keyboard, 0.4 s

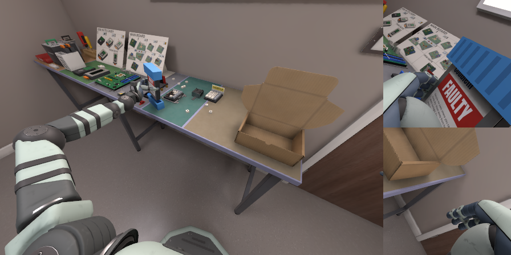R 496 320 100, 0 100 0, 28 0 96, 81, tips 13 -10 103, 18 89 104, 3 90 105, -11 90 102. L -207 330 661, 81 9 58, 58 5 -82, 81, tips 10 11 102, 18 -98 98, 3 -97 101, -11 -98 98. Base. Head 16 45. Camera 1261, 0 71 70, 100 0 0

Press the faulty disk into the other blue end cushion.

L> a1 f12 w1 k1 l1 thumb 2 0 0
